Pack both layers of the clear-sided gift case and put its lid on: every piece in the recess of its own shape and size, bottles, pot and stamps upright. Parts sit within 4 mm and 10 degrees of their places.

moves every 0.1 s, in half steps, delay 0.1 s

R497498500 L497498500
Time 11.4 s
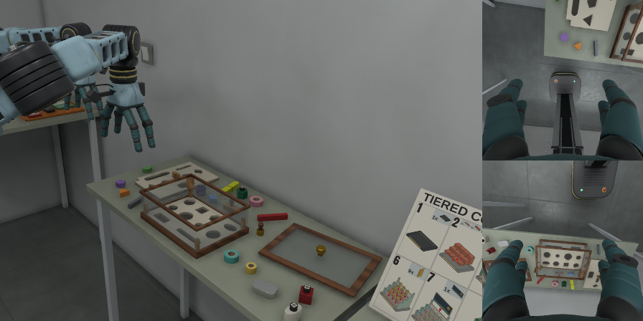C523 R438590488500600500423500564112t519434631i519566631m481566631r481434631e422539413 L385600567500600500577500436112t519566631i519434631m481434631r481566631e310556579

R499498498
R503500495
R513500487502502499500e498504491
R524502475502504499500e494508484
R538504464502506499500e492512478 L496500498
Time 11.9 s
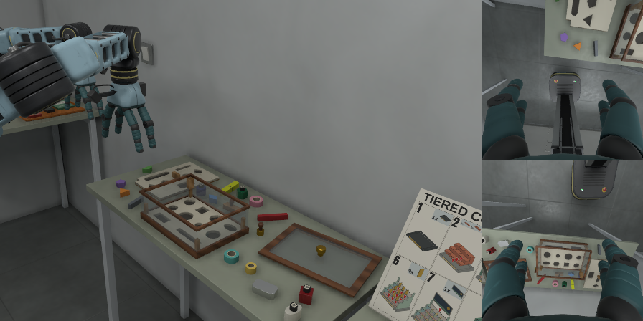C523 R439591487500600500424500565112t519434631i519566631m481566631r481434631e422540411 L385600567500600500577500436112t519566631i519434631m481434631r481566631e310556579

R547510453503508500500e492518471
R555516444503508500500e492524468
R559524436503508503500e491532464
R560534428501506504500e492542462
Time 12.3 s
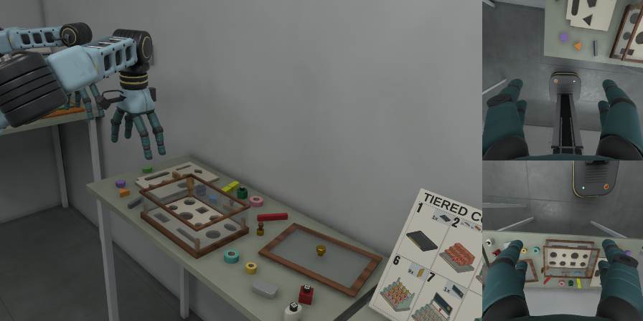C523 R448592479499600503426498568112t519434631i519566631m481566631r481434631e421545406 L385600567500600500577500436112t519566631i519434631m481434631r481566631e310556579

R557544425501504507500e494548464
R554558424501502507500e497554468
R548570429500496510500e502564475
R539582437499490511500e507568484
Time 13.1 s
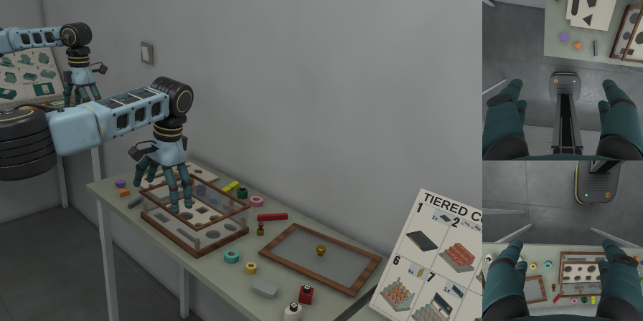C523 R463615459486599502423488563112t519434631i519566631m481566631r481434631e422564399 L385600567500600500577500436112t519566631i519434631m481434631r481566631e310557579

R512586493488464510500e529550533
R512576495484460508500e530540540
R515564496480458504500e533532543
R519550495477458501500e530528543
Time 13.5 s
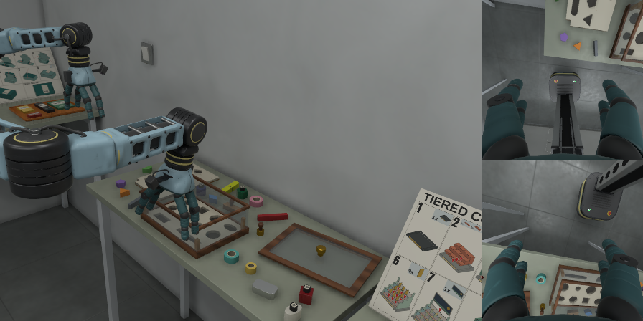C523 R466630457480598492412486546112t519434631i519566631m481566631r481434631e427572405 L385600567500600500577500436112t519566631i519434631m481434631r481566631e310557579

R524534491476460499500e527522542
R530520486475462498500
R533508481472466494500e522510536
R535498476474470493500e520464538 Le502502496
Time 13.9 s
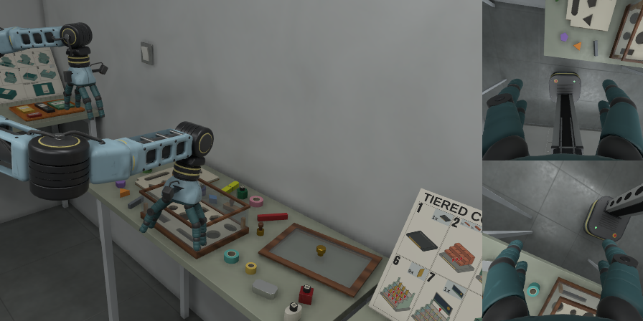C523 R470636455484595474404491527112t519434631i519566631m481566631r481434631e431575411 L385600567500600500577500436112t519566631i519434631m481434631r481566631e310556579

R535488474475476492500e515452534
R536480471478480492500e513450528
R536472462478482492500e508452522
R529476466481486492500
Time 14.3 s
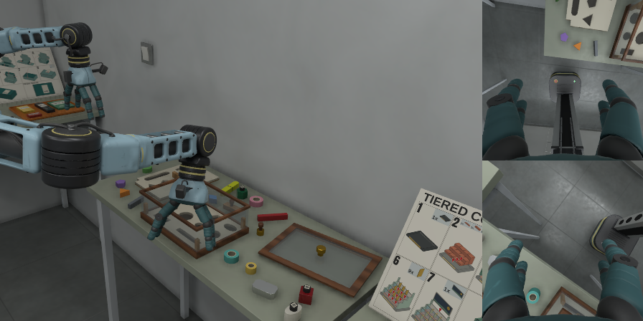C523 R476635452491591461401497514112t519434631i519566631m481566631r481434631e433569416 L385600567500600500577500436112t519566631i519434631m481434631r481566631e310556579

R518484478486492496500
R508490488
R502494496496498498500
hold
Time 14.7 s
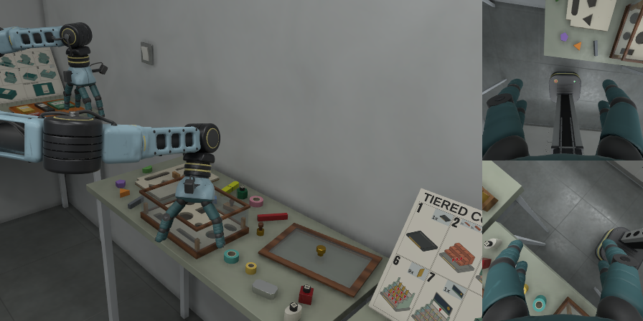C523 R480632448495588454400500509112t519434631i519566631m481566631r481434631e433567417 L385600567500600500577500436112t519566631i519434631m481434631r481566631e310556579

hold
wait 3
R494498499
R493496498
hold
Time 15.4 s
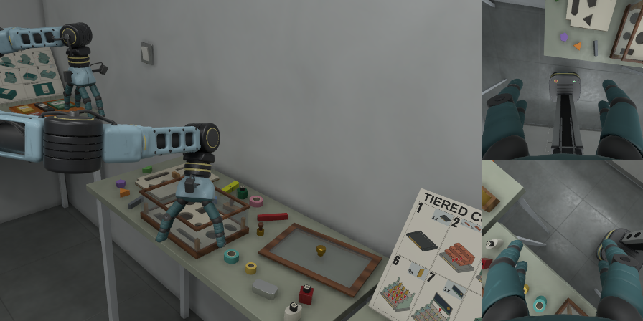C523 R480632448496588453400500508112t519434631i519566631m481566631r481434631e433567416 L385600567500600500577500436112t519566631i519434631m481434631r481566631e310556579

hold
R497498500
hold
hold
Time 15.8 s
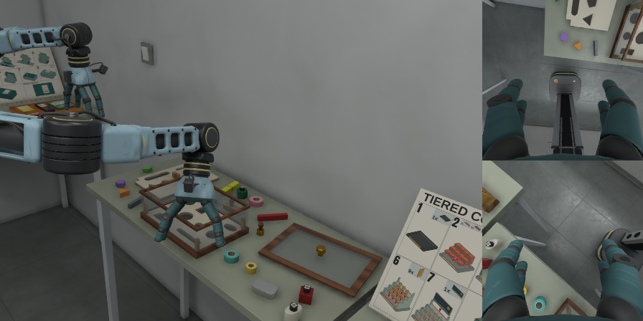C523 R479632448496588453400500509112t519434631i519566631m481566631r481434631e433567416 L385600567500600500577500436112t519566631i519434631m481434631r481566631e310556579

B502500500
B508498498
B517495496
B527492493
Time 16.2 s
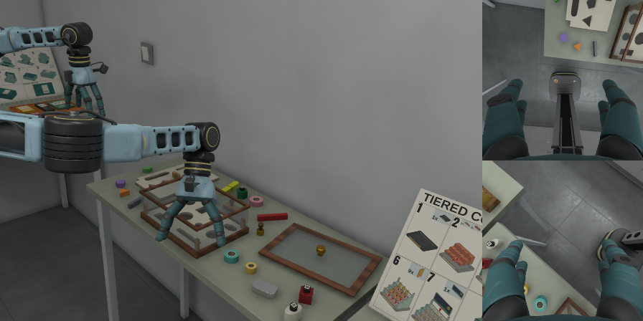C523 R481632448496588453400500509112t519434631i519566631m481566631r481434631e435567418 L387599568500600500576500435112t519566631i519434631m481434631r481566631e313556581

B535489491
B543487489
B548485488
B552484487
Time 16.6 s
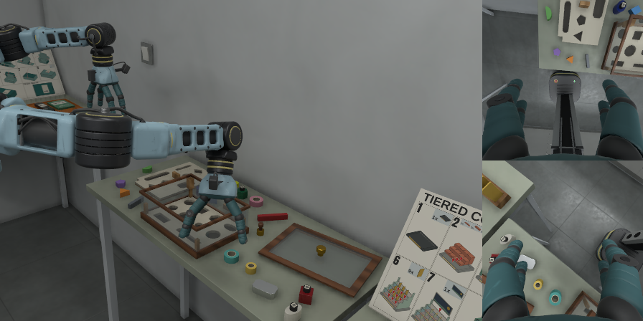C523 R496632454494588453401500512112t519434631i519566631m481566631r481434631e449567424 L406600576500600500574500433112t519566631i519434631m481434631r481566631e331556590

B554484487
B555484486
B554484487
B550485488
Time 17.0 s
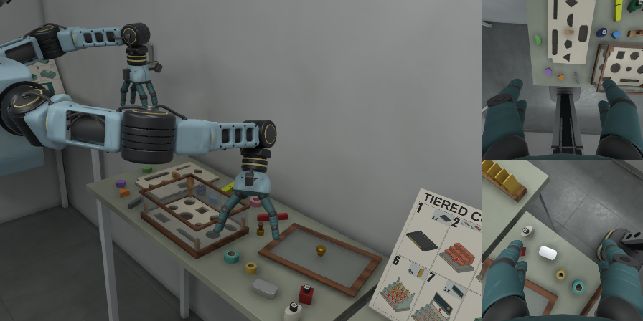C523 R515632459493588454401500516112t519434631i519566631m481566631r481434631e466567431 L430600585500600500572500430112t519566631i519434631m481434631r481566631e356556602

B545487489
B538489490
B531491492
B521493495
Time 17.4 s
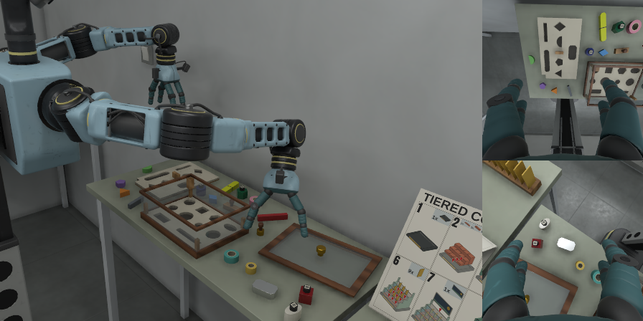C523 R529632463491588454402500519112t519434631i519566631m481566631r481434631e479567436 L447600591499600500570500428112t519566631i519434631m481434631r481566631e373556611

B512496497
hold
hold
hold
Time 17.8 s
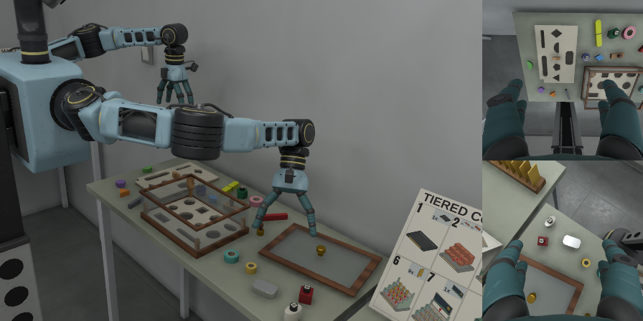C523 R532632463491588454402500519112t519434631i519566631m481566631r481434631e482567437 L450600592500600500569500428112t519566631i519434631m481434631r481566631e377556612

hold
hold
hold
hold
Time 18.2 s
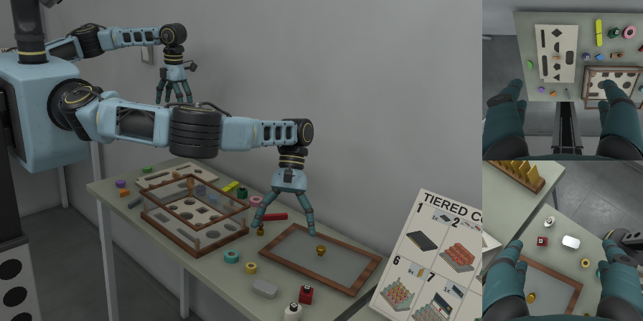C523 R532632464491588454402500519112t519434631i519566631m481566631r481434631e482567437 L451600592499600500569500428112t519566631i519434631m481434631r481566631e377556612

hold
hold
hold
hold
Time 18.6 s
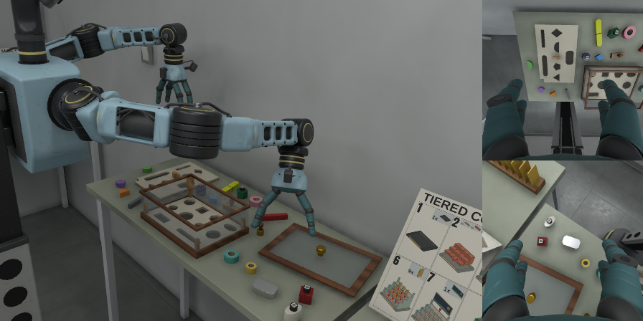C523 R532632463491588454402500519112t519434631i519566631m481566631r481434631e482567437 L450600592500600500569500428112t519566631i519434631m481434631r481566631e377556612

R499498493t500506500i500494500m500494500r500506500 L486496499500496500500t500494500i500506500m500506500r500494500
R501496486t500512500i500488500m500488500r500512500 L471494496500492500500t500488500i500512500m500512500r500488500
R502494480t500511500i500489500m500489500r500511500 L454496494500486500500t500488500i500512500m500512500r500488500
R502494477t500511500i500489500m500489500r500511500 L442504493500484500500t500489500i500511500m500511500r500489500
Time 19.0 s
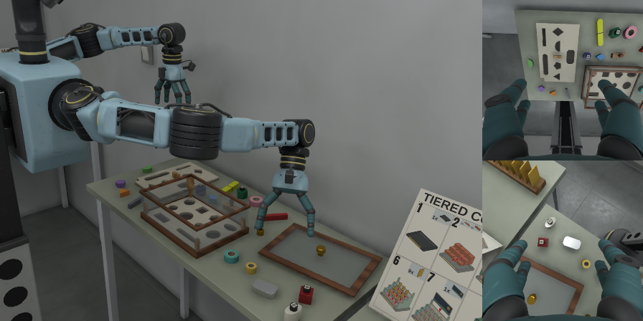C523 R532632462491588454402500519095t519445631i519556632m481556632r481444632e482567436 L447599591500600500572500431095t519555631i519444631m481444631r481556631e374556614

R502496475t500511500i500489500m500489500r500511500 L433514491500480500500t500489500i500511500m500511500r500489500
R504500473t500511500i500489500m500489500r500511500 L426524491500478500500t500489500i500511500m500511500r500489500
R506506469t500511500i500490500m500490500r500510500 L416534489500474500500t500489500i500511500m500511500r500489500
R506510466t500511500i500490500m500490500r500510500 L410544488498474501500t500489500i500511500m500511500r500489500
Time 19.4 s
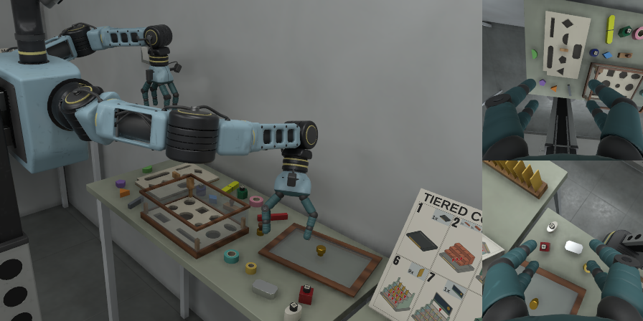C523 R533632457491588454402500519070t519458631i519544632m481544632r481456632e480568434 L436603590500600501580500440069t519542631i519456631m481456631r481544631e365557618

R506514464t500511500i500489500m500489500r500511500 L409556487498472501500t500489500i500511500m500511500r500489500
R506516464t500512500i500489500m500489500r500511500 L410566488498474501500t500488500i500511500m500511500r500489500
R508522462t500512499i500489499m500489499r500511499 L416574489498474501500t500495500i500511500m500511500r500489500
R509528464t500506499i500488499m500488499r500512499 L421580489498476501500t500495500i500505500m500505500r500495500
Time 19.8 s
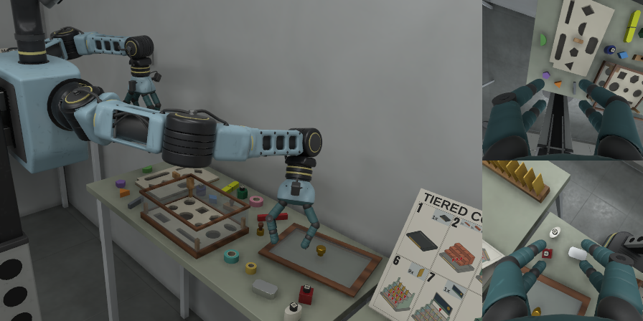C523 R535635451491588454402500519043t519473631i519532631m481532631r481468631e479570433 L422613588501600500588500453044t519529631i519469632m481469632r481531632e353562623

R508534465t500504500i500494500m500494500r500506500 L427586490498478501500t500499499
R508538465i500495500m500495500r500505500 L433590491498480501500t500494499i500506499m500506499r500494499
R506538466t500503499i500496499m500496499r500504499 L438594491501482502500t500499499i500502499m500502499r500499499e460534505
R506538469t500501500i500499500m500499500r500501500 L444596492501484502500t500497500i500506499m500506499r500494499e464534504
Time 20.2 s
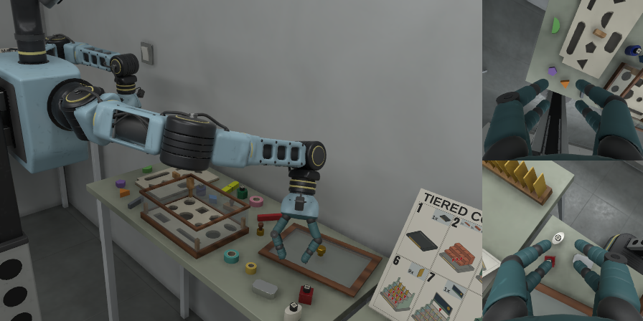C523 R537641446491588454402500519031t519477631i519524631m481524631r481476631e479571432 L411628586500600500593500464035t519525631i519474631m481474631r481526631e344568624

R504538476i500499500m500499500r500501500e501508502 L455598493500486500500t500501500i500501500m500501500r500499500e473536502
R502538483e505506509 L464598494500490500500i500499500m500499500e480540498
R500538487e506508511 L473592496500492500500i500498500m500498500r500501500e486536499
R501536489e505510512 L480586498i500499500m500499500
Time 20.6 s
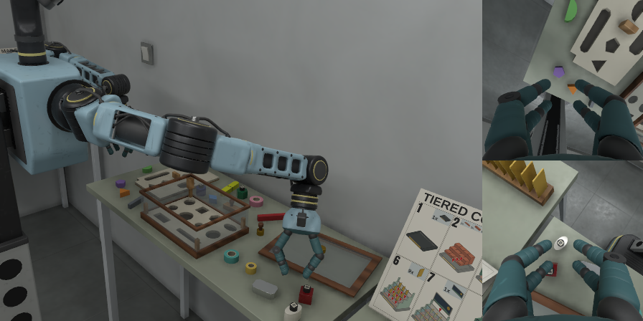C523 R538648442491588454402500519030t519477631i519523631m481523631r481477631e480572433 L404644585500600500596500470035t519526631i519474631m481474631r481525631e340574625

R500534490 L486576499500496500500
R499530493 L489566499
R498526494 L492552499
R497522497 L493538501
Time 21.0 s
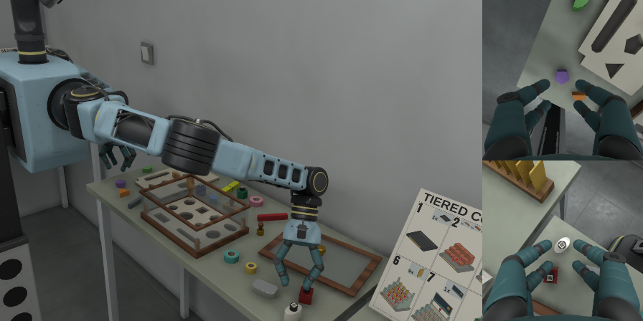C523 R538654441491588454402500519030t519477631i519523631m481523631r481477631e481574434 L403656585499600500596501472036t519526631i519474631m481474631r481526631e341579624

R497518500 L494526499
R497514500 L497516500
R497510500
R497508500
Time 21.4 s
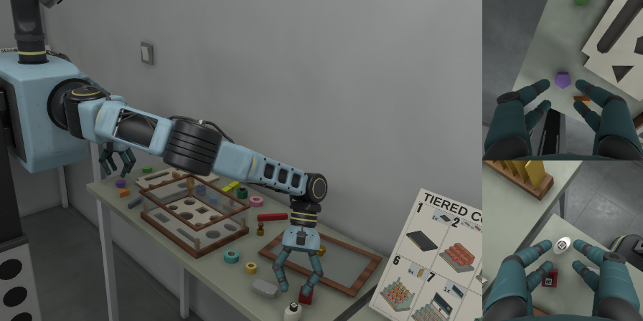C523 R538657440491588454402500519030t519477631i519523631m481523631r481477631e481574435 L402659585500600500596500472036t519526631i519474631m481474631r481526631e341581624

R497504500 L497500500
hold
R497498500500502500500
R497498500
hold
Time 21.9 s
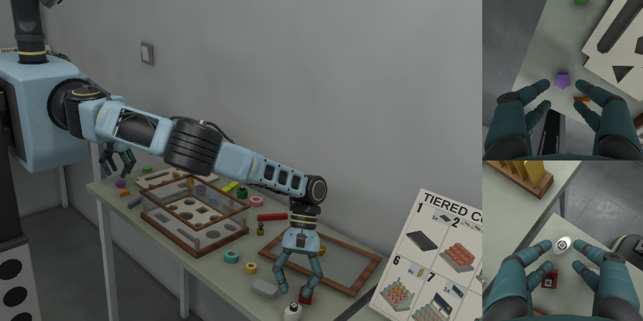C523 R538658440491588454402500520030t519477631i519523631m481523631r481477631e481574436 L402660585500600500596500472036t519526631i519474631m481474631r481526631e341581624

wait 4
L494500499
hold
hold
hold
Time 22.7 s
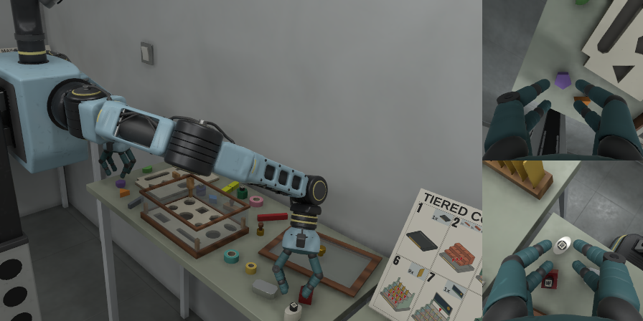C523 R538658440491588454402500520030t519477631i519523631m481523631r481477631e481574436 L402660585500600500596500472036t519526631i519474631m481474631r481526631e341581624

hold
R499510498 L497512500500498500500
R500520500500498500500 L497524500
R500532500 L496536498499498498500
R500534500 L497540500
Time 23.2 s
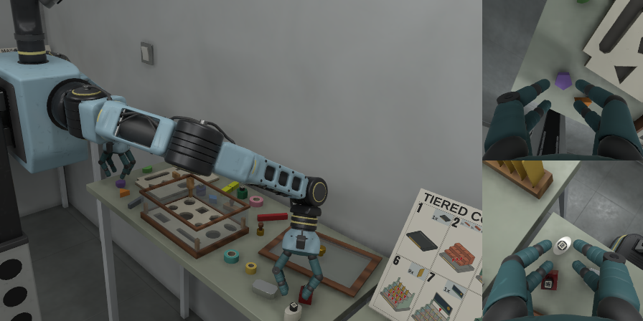C523 R538660440491588454402500520030t519477631i519523631m481523631r481477631e482575437 L402662585499600500596501473036t519526631i519474631m481474631r481526631e341582624

R497534500 L497540500
R497528500t500505500i500495500m500495500r500505500 L496536501t500495500i500505500m500505500r500495500
R497522500 L497528500t500498500i500502500m500502500r500498500
R497514500t500505500i500495500m500495500r500505500 L497520500t500496500i500507499m500507499r500493499
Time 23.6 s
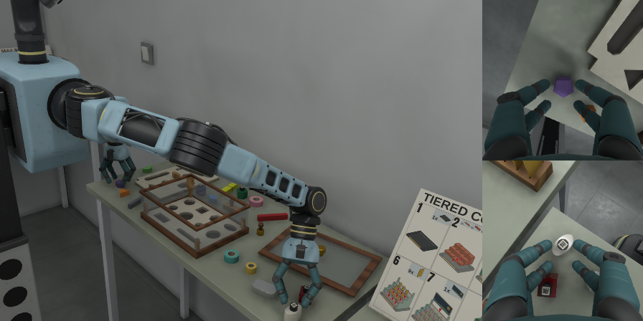C523 R538665440491588454402500519025t519480631i519521631m481521631r481479631e484577440 L402668585500600500596500473031t519523631i519476631m481476631r481524631e342585623

R497508500t500505500i500495500m500495500r500505500 Lt500496500i500504500m500504500r500496500
Rt500504500i500495500m500495500r500505500 Li500504500m500504500r500496500
Rt500502499i500497499m500497499r500503499 Lt500496501i500503501m500503501r500497501
Rt500505498i500493497m500494497r500506497 Lt500496501i500504501m500504501r500496501
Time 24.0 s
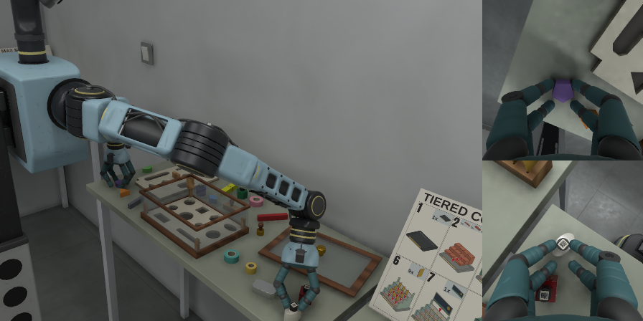C523 R538667440491588454402500519016t519484631i519517631m481515631r481485631e484577441 L402670585500600500596500473023t519519631i519480631m481481631r481519631e342586623

Rt500506498i500491497m500493497r500507497 Lt500499500i500501500m500501500r500499500
R498498501t500504499i500494498m500496499r500504499 Lt500497498i500506498m500505498r500496498
R498494501t500503500i500495499m500500501r500500501 L497496500t500496497i500509496m500507497r500494497
R496486501t500502499i500496499m500502501r500498501 L497488500
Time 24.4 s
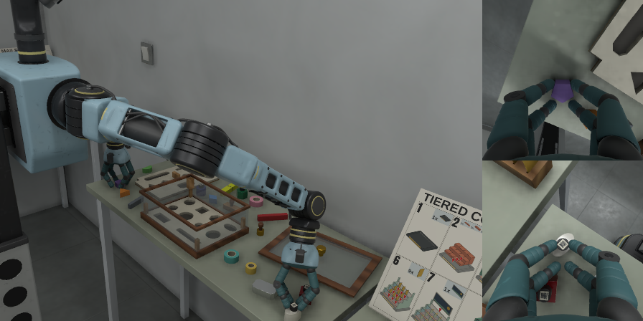C523 R538667440491588454402500519014t519485631i519516631m481510629r481490629e484577441 L402670585500600500596500473021t519518631i519482631m481485630r481516630e342586623

R496470501 L498474501t500494498i500509497m500506498r500494498
R492454506502496499500 L501462502500504500500t500493499
R487438516500490500500 L517462504500514500500
R480426529500482500500 L538468508500524500500e535480502
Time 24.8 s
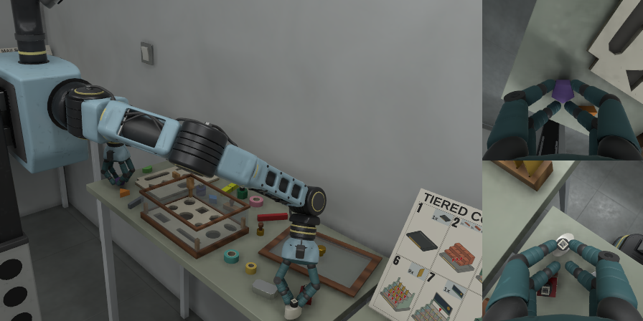C523 R538662441492588454402500518015t519485630i519516631m481512629r481488629e482575437 L402666585500600500596500472019t519518631i519482631m481491628r481509628e341584623

R469416551500468500500t500503500i500495499m500499500r500501500 L556478511500536500500i500510497r500499500
R459410573500456500500t500504499i500493498m500498499r500502499 L568482514500544500500
R445410597500440500500t500505499m500497499r500503499 L578488516502552499500
R432414613498430501500i500492497m500497499r500503499 L586492517502558499500
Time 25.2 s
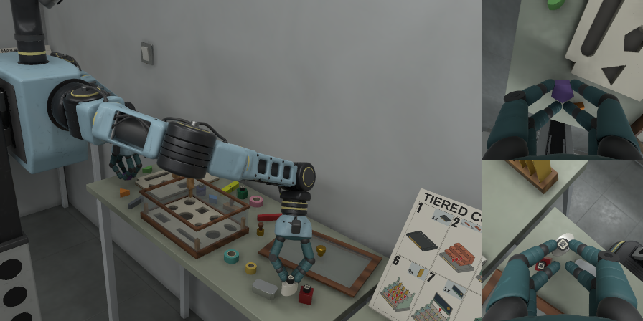C523 R534649450501589454400500499014t519485631i519516631m481511629r481489629e477573429 L412662587500600500588500453019t519517631i519482631m481491628r481508628e351582623

R424426625498422501500t500506498i500491497m500496499r500504499 L596496519502564499500
R420436630498418501500i500490497 L599500520499566498500
R420448633498416501500 L593504519499562498500
R420456633500414503500 L581508516500554497500
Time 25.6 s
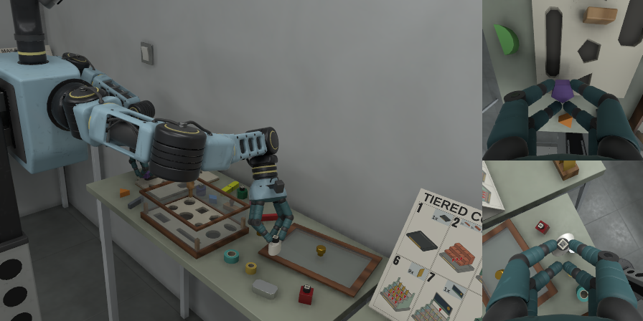C523 R522637470521588458410501457014t519485631i519516631m481507628r481493628e476573428 L427662590499600499566500425019t519517631i519482631m481491628r481508628e364582620

R420464633501414502500 L561512512500542497500
R419470634501414502500t500505498i500492497m500501500r500499500 L543514509500530497500
R419478634501414502500 L525512505500518497500
R419484634500414503500e539482566 L513508503502510499500
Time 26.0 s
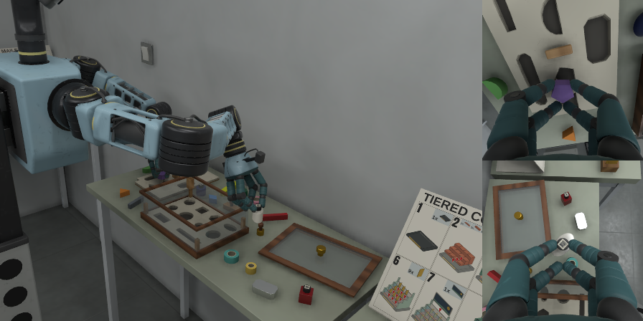C523 R511631492539588472441501420014t519485631i519516631m481508628r481492628e480571434 L438664592499600499547500412019t519517631i519482631m481491628r481508628e371583616

R420496633500414503500e538480575 L504504502
R424510627501418502500t500506498i500490496m500499499r500501499 L501502502502502499500
R439550599501436502500m500498499r500502499
R459588567501456502500
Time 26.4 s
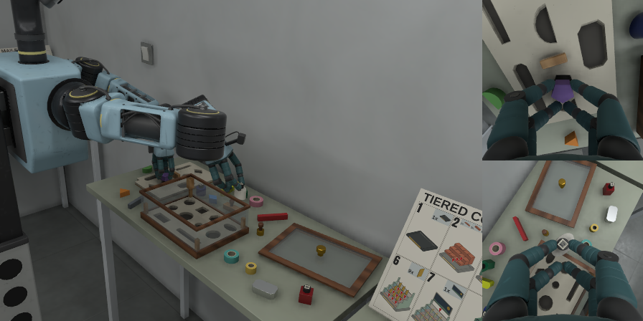C523 R499631514547588492484500401014t519485631i519515631m481508628r481492628e486569446 L439665592500600500544500410019t519517631i519482631m481491628r481508628e371584616

R477612535
R487612513
R491600502
R494584499
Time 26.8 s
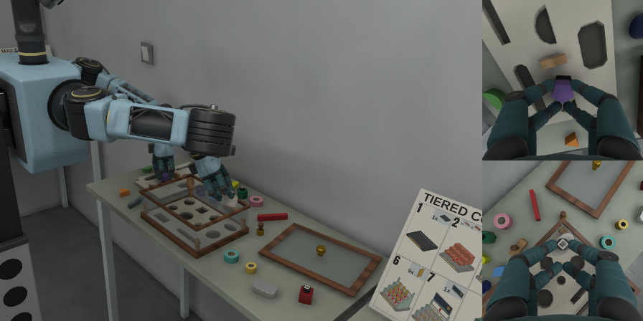C523 R495648521547588498497500400014t519485631i519515631m481507628r481493628e489574453 L440665592500600500544500410019t519517631i519482631m481491628r481508628e371584616

R496566498500498500500
R497548500e504512520
R496532498
R497518500
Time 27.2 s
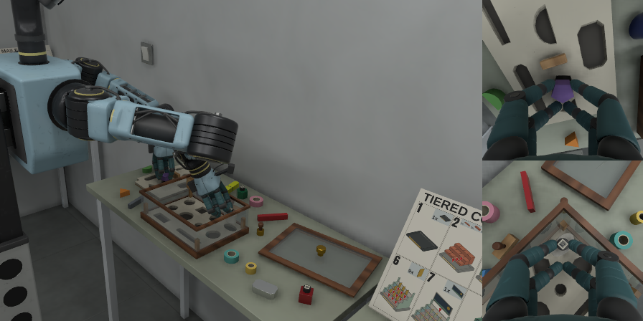C523 R495659521547588499498500400014t519485631i519515631m481507628r481493628e489577456 L440665592500600500544500410019t519517631i519482631m481491628r481508628e371584616

Rt500505498i500492497m500501501r500500501
R497504500t500503499i500495498m500503502r500497502
Rm500504501r500496501
Rm500503501r500497501
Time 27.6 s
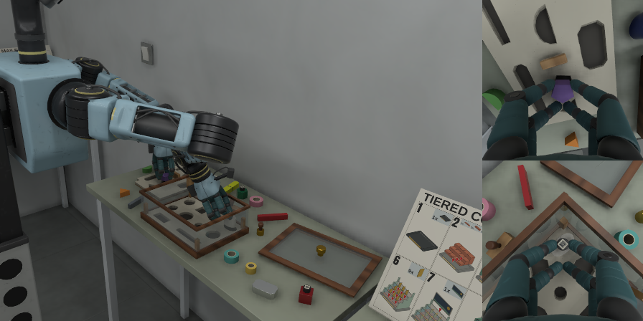C523 R495661521547588499498500400014t519485631i519516631m481509629r481491629e489577456 L439665592500600500544500410019t519517631i519482631m481491628r481508628e371584616

hold
hold
R500500500 L499502498500502500500
R500504500 L499504498500504500500
R500508500 L499508498
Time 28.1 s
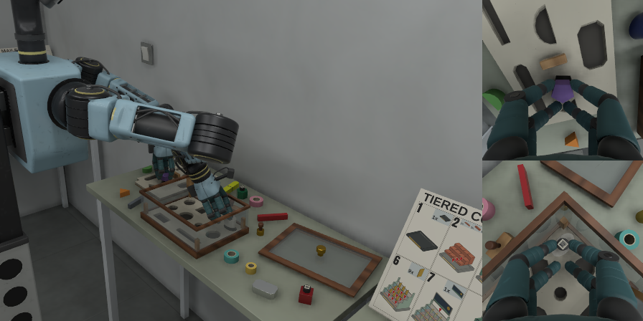C523 R495661521547588499498500400014t519485631i519516631m481511629r481489630e489577456 L440665592500600500543500410019t519517631i519482631m481491628r481508628e372584616

R500512500 L500512500
R500514500 L500512500
R497514500 L497510500
R497512500 L497508500
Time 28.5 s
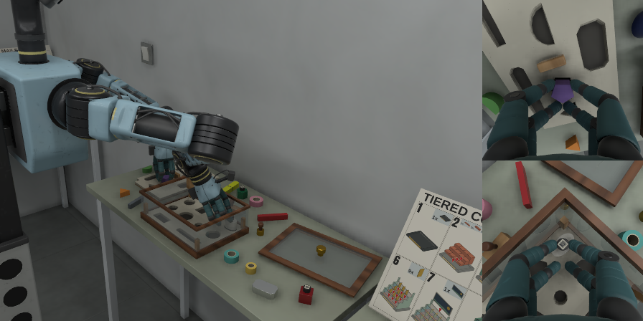C523 R496663521547588499498500400014t519485631i519516631m481511629r481489630e489578457 L440667592500600500542500409019t519517631i519482631m481491628r481508628e372585615

R497510500t500502500i500496499 L497506500t500495499i500508498
Rt500501500i500499500 Lt500498499i500503499
Rt500499500i500501500m500501500r500499500 Lt500501500i500499500m500499500r500501500
Rt500497500i500503500m500504500r500496500 Lt500503500i500497500m500497500r500503500
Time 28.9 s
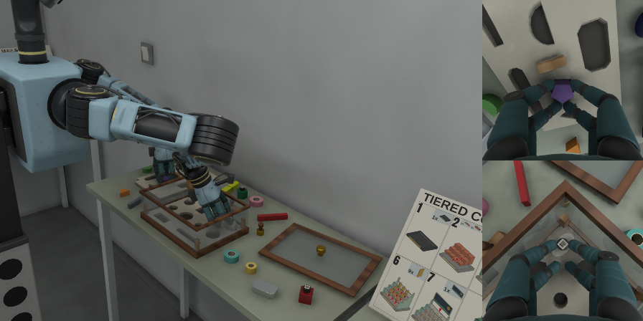C523 R495665521547588499498500400016t519485631i519516631m481511629r481489630e489579458 L440668592500600500542500409021t519518631i519481631m481491628r481508628e372585615

Ri500503500 Lt500504500i500496500m500495500r500504500
Lr500504500
Rt500499500i500501500m500503501r500496501 Lt500501500i500499500m500494502r500507502
Rt500499500m500503501 Lm500493502r500508502
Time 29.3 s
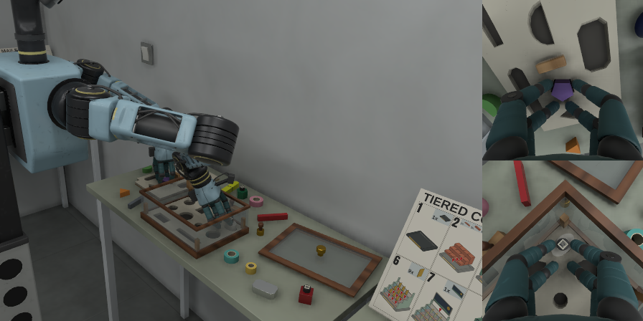C523 R495665521547588499498500400021t519482631i519519631m481515630r481485630e489579458 L440668592500600500542500409028t519522631i519478631m481486628r481513628e372585615

Rt500497500i500502500m500506501r500494501 L497498500t500502500i500498500m500491502r500510502
Rt500497500 Lt500503500m500492502r500508502
R497496500i500502500 L497496500
R497492500r500497501 L497494500
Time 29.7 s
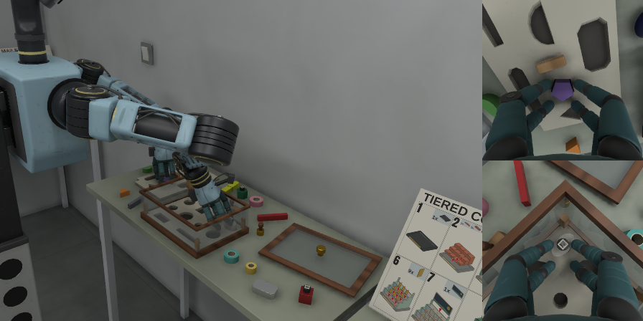C523 R495665521547588499498500400026t519479631i519521631m481520631r481480631e489579457 L440668592500600500542500409032t519524631i519476631m481478631r481523631e372585615

R497486500 L497488500m500498500
R499470498 L497468500r500501500
R499452498 L497446500
R497442500 L497434500
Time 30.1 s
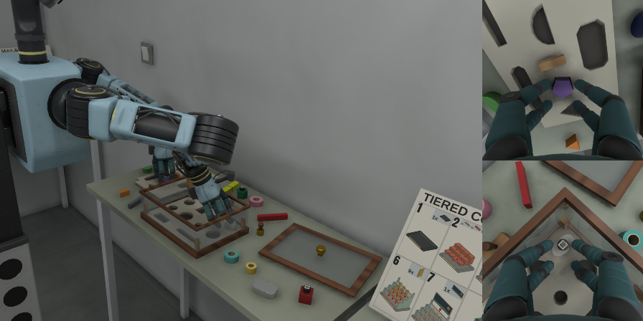C523 R496661521547588499498500400026t519479631i519521631m481521631r481478631e489578456 L440664592500600500542500409033t519524631i519476631m481476631r481524631e371583616

R497442500 L497434500
R497456500 L497452500
R499472498 L499470498
L499486498
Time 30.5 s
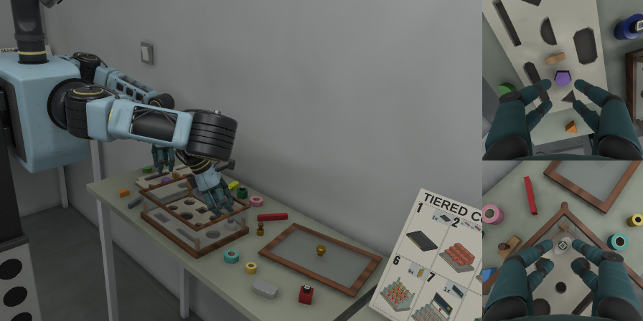C523 R495653521547588499498500400026t519479631i519521631m481521631r481478631e489575453 L440655592500600500542500409033t519524631i519476631m481476631r481524631e370579617

hold
hold
hold
R497480500 L483490488500496500500t500498499i500504499m500503499r500496499
R497460500t500494500i500506500m500506501r500495500 L467484475500492500500t500494499i500509498m500508498r500491498
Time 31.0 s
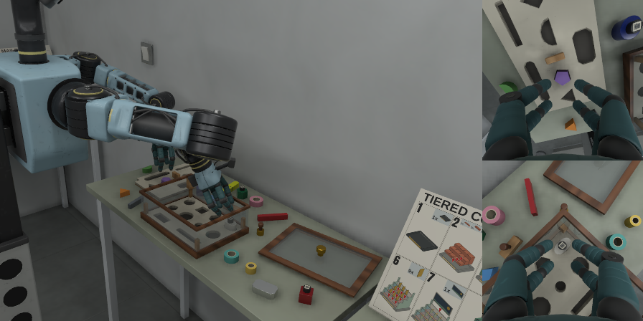C523 R495652521547588499498500400026t519479631i519521631m481521631r481478631e489575453 L439654592500600500542500409032t519524631i519476631m481476631r481524631e370579617

R501440492501502502500t500490500i500510500m500510501r500491500 L442482457500484500500t500498500i500503500m500502500r500497500
R505434478501506504500 L423488441500478500500t500501501i500498501m500499501r500502501e464488516
R519442448500512510500m500506500 L403496427500472500500i500496501e461490516
R534458418501520517500 L394506419500470500500
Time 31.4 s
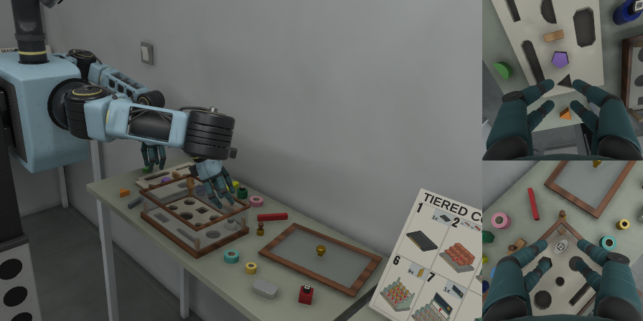C523 R497642518545589498496500400045t519469631i519530631m481530632r481470632e486572446 L429652584501600501552500415028t519523631i519479631m481478631r481521631e364577620

R546476389502526524500 L394518419498470501500
R555490372503530529500 L406526427498474501500
R559502361504532530500 L429532445498480501500
R563510356506534529500 L454532463498486501500
